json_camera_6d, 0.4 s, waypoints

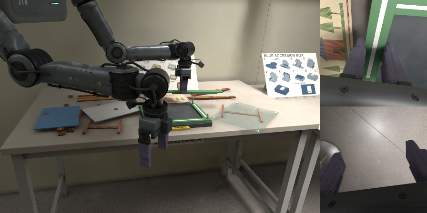R -16 134 712, -2 93 37, 46 -32 83, 94. L 118 -81 1265, -2 93 37, 9 37 -93, 27. Base. Camera 485, 3 -93 -37
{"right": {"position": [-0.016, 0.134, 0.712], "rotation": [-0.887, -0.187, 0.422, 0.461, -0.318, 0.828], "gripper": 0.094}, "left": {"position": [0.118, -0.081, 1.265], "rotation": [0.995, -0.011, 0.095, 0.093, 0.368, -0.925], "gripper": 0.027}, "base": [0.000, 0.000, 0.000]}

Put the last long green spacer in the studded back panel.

{"right": {"position": [-0.015, 0.134, 0.711], "rotation": [-0.887, -0.186, 0.422, 0.461, -0.320, 0.828], "gripper": 0.094}, "left": {"position": [0.117, -0.081, 1.265], "rotation": [0.995, -0.012, 0.094, 0.092, 0.369, -0.925], "gripper": 0.000}, "base": [-0.035, -0.099, 0.081]}
